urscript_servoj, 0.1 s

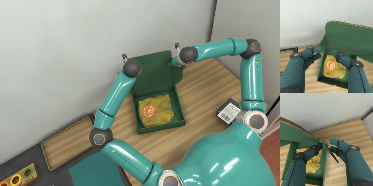R joints 145 70 -78 109 -90 98 -5, 538 -164 290, 53 -13 -83, -27 -96 -2, 16, tips 0 -17 145, 12 16 147, -12 16 146. L joints 139 58 -64 89 -93 94 -41, 597 81 346, 57 -12 -81, -24 -97 -3, 28, tips 0 23 146, 12 -22 147, -12 -22 147. Torso joints 365. Base. Camera -66 297 1189, 52 -19 -83, -54 -83 -15
servoj([2.5268, 1.2164, -1.3575, 1.9009, -1.5676, 1.7106, -0.0887]) # right
rq_move(222) # right
set_thumb([0.000, -0.017, 0.145]) # right
set_index([0.012, 0.016, 0.147]) # right
set_middle([-0.012, 0.016, 0.146]) # right
servoj([2.4309, 1.0051, -1.1255, 1.5533, -1.6296, 1.6369, -0.7135]) # left
rq_move(199) # left
set_thumb([0.000, 0.023, 0.146]) # left
set_index([0.012, -0.022, 0.147]) # left
set_middle([-0.012, -0.022, 0.147]) # left
set_torso([0.365])
set_base([0.000, 0.000, 0.0000])

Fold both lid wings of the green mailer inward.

servoj([2.5319, 1.2058, -1.3614, 1.8975, -1.5662, 1.7270, -0.1391]) # right
set_thumb([0.000, -0.018, 0.145]) # right
set_middle([-0.012, 0.015, 0.147]) # right
servoj([2.4150, 1.0176, -1.1177, 1.5112, -1.6057, 1.6073, -0.8986]) # left
set_base([0.000, 0.000, -0.0002])
